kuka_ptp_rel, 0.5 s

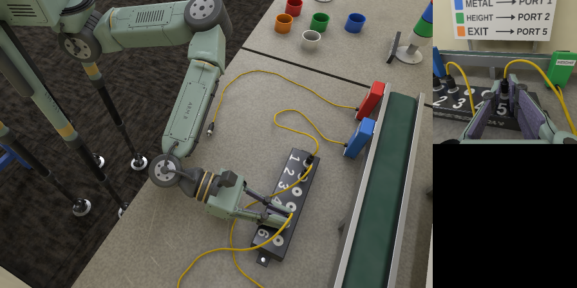R joints 4 106 108 108 160 87 -112, 741 -454 62, 95 -27 -16, -27 -96 1, 14. Torso joints 570. Camera 633 -666 634, -5 55 -83, 100 6 -1

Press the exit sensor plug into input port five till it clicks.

PTP_REL {A1 0.14, A2 -0.36, A3 0.21, A4 -0.08, A5 0.34, A6 0.12, A7 -0.12}
GRIP(0.0)
